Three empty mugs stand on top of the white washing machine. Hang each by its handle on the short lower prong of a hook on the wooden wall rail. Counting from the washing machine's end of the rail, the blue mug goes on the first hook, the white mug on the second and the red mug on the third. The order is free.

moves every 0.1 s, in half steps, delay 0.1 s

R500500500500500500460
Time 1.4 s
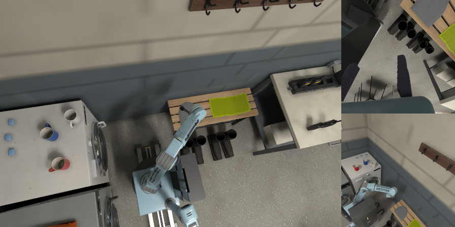C572 R577829341499600503543497590072e531781272

R482500504498496502460
R453498511497492506460
R419496516493486513460
R392496521492480517500
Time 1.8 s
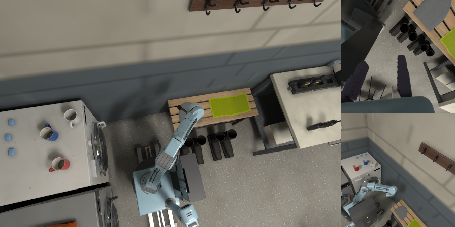C572 R570829342496600501539500592046e530781272

R378496522492478517500
R371496521490478517500
R371494517492478519500
R375494515494478519500
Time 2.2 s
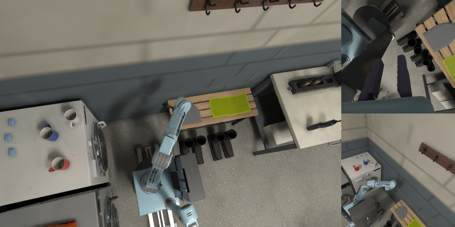C572 R544828347484598493523511597025e525781274

R372492509494478517500e480500506
R374494505494478517500e482502506
R373494499494480517500
R371494495496480517500
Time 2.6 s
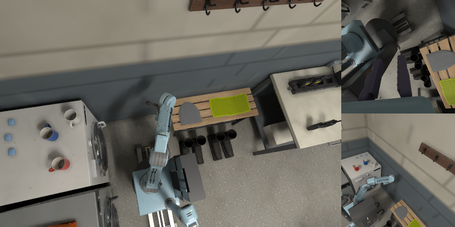C572 R516827348473595484505517598025e520781275

R374492488495480515500
R372492483495480515500
R377492480497480514500
R379492474498480516500
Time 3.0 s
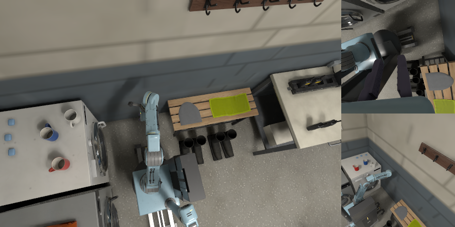C572 R488825345466591477488521597025e514781276

R378492468498482516500
R376492464495482515500e476502500
R379490460497482514500e478502502
R383490457497484514500
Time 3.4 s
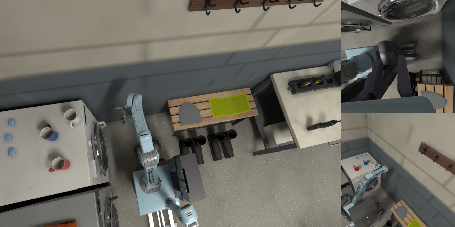C572 R462823338461587469472521594025e508782276

R384490449497484514500
R386492447499486514500
R386492441499486514500
R387492439499486514500
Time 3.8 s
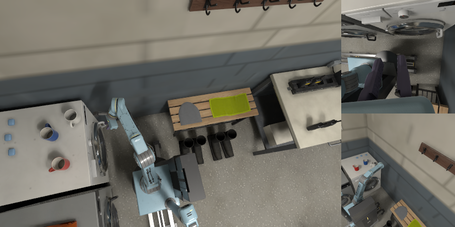C572 R437821326456582463460519590025e501782275

R391492437499486514500
R395494432499488514500
R396496430499490514500
R398496430499490514500e471506495
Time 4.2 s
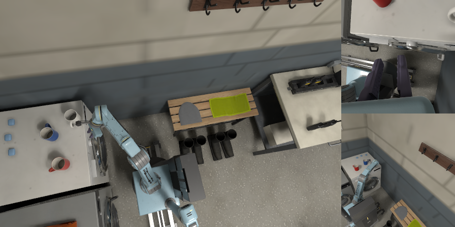C572 R413820312452577458449515585025e494783273

R398498428502492516500
R398502426502492516500
R398508422502492516500
R398514426502494516500
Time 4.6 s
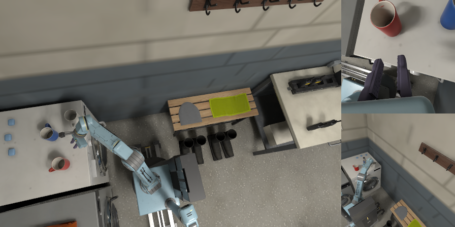C572 R391820295447572455442509581025e486784271

R407520435502496516500
R418528448501496514500
R438530464501496512500
R456526480501498508500
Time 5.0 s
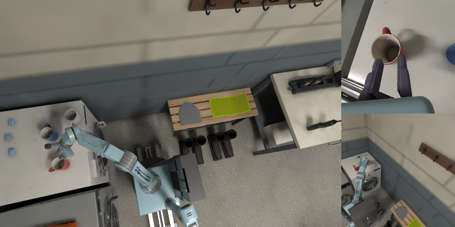C572 R373825281442566453439502579025e477787270

R473518491501500506500
R490508497
hold
hold
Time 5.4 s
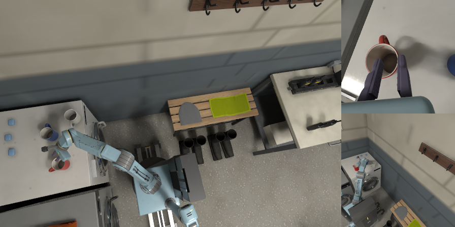C572 R368828279440564453438500579025e473789271

R500504500
R494522497
R487544493e491510511
R483550490e487512511
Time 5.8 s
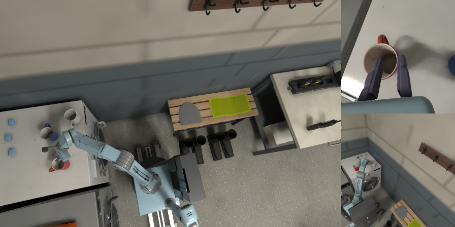C572 R367831279439564453438500579025e473790271

R483544490e485510508
R487532487e488508503
R491522493e492506503
hold
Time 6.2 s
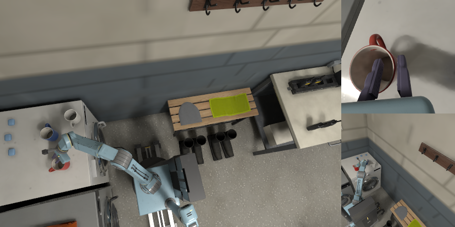C572 R364839277439564453438500579025e470792272

hold
R500500500
hold
R500500500500500498474
R504500496
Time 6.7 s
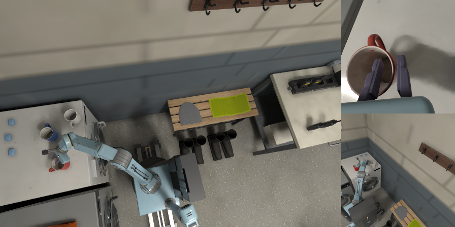C572 R363840276440564453438500579025e469792273

R505502491
hold
hold
hold
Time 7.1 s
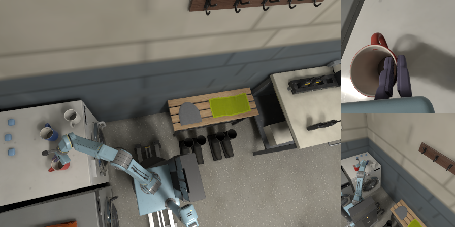C572 R364840275440565453438500579007e470792272

R500498500
R500488500
R500474500500502502500
R508454501500504504500
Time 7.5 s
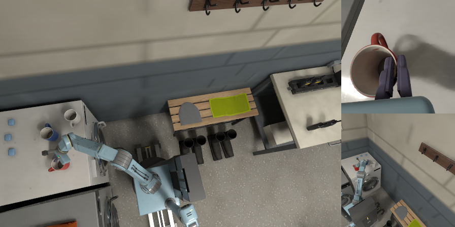C572 R364839275440565453439500579007e470792272

R520440504501504508500
R545434510501506510500
R568438513501510512500
R580438514503512514500
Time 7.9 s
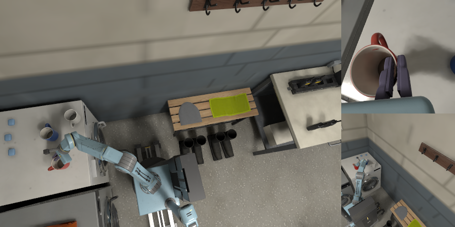C572 R371827277434561456442496581007e477787268

R581442510503512514500
R583444504503514514500
R584448500505514514500
R586448495505516514500
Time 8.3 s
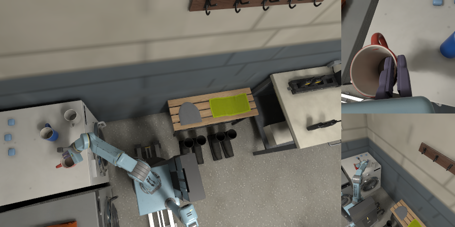C572 R389814279424555465452487587007e495778257

R582452494505516512500
R572460493505514510500
R554470493505510508500
R528484497500506504500
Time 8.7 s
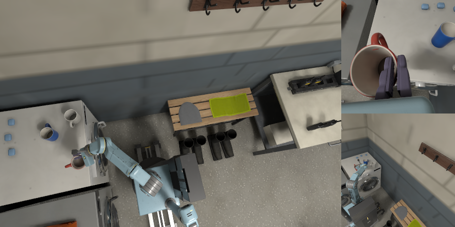C572 R405805277416549476463480590007e511774240

R510494499500502502500
hold
R500498500
hold
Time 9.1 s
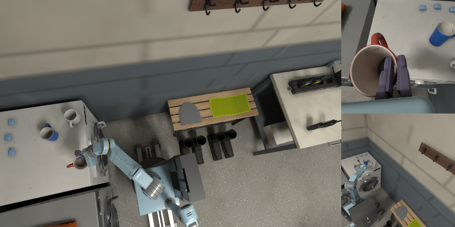C572 R408804277415548478464478591007e514774236

R500494500
R500488500e498488498
R500480500e498478498
R500472502e500468498
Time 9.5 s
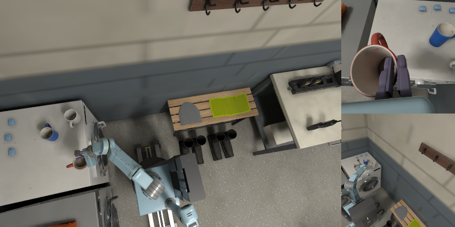C572 R408802277415548478464478591007e513773236

R500464500e500464500
R500458500e502460500
R502452500e502460500
R502448500e502458498
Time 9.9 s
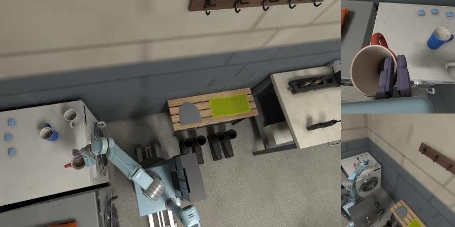C572 R408794277415548478464478591007e513765236

R500452500e500458498
R500454500e500458500
R500456500e500458500
R500460498e500460500
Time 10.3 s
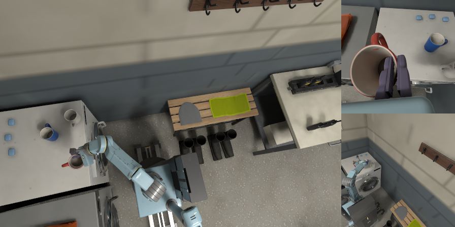C572 R408783277415548478464478591007e513756236

R500460500e500460500
R502456502e500458500
R500458500e500458500
R500460500e500458500
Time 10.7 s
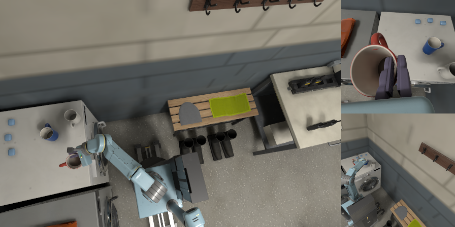C572 R408775277415548478464478591007e513747236

R500458500e500458500
R502456500e500458500
R500456500e502458500
R500458500e500458500
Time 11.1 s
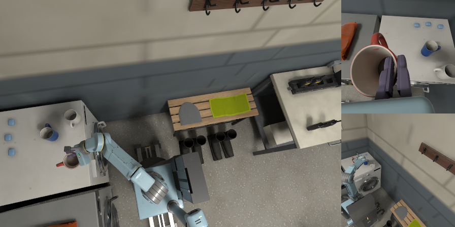C572 R408766277415548478464478591007e513738236

R500456500e500458500
R502458500e500458500
R500456500e500458500
R500460500e500458500
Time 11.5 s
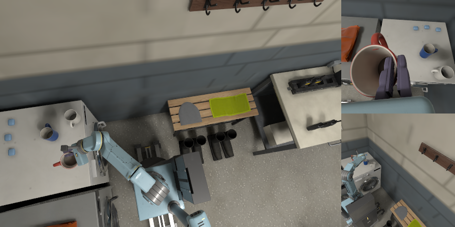C572 R408757277415548478464478591007e513729236

R500458500e500458500
R502458500e500460500
R502456500e500460500
R500458500e500458500
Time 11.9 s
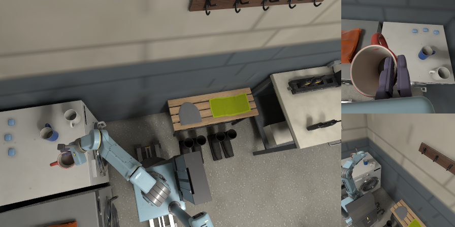C572 R408748277415548478464478591007e513720236

R500458500e500458500
R500458500e500458500
R500456500e500458500
R500456500e500458500
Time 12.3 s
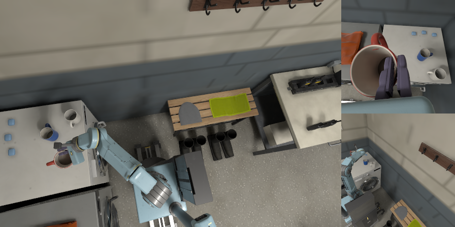C572 R408739277415548478464478591007e513711236

R500460500e500458500
R502460500e500458500
R502468500e500460500
R500474500e500466500
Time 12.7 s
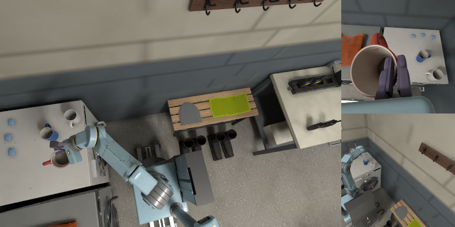C572 R408730277415548478464478591007e513702236

R500482500e500478500
Re500490500
hold
R500496500
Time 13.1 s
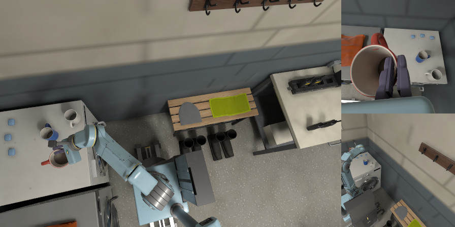C572 R408727277415548478464478591007e513697236

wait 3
B500500498
B500499494
B500499489
B500498483
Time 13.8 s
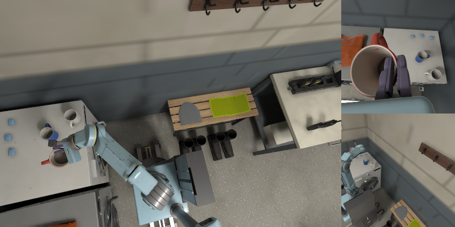C572 R408727278415548479465478591007e513697236

B500498477
B500497471
B500496466
B500495462
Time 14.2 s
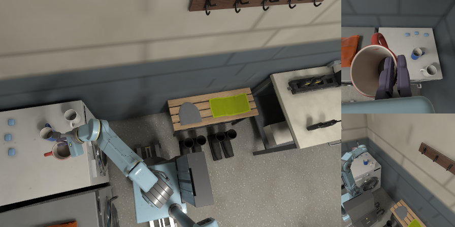C572 R410727287414548484471478593007e513697238

B501495457
B501494452
B501493447
B502493442
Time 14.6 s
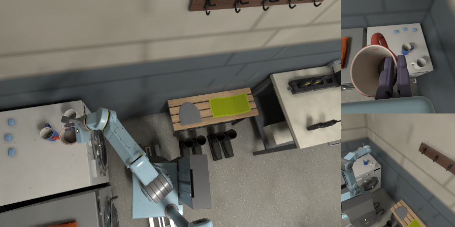C572 R417727304413548495483478596007e512697243

B502492439
B502491436
B503490432
B505490428
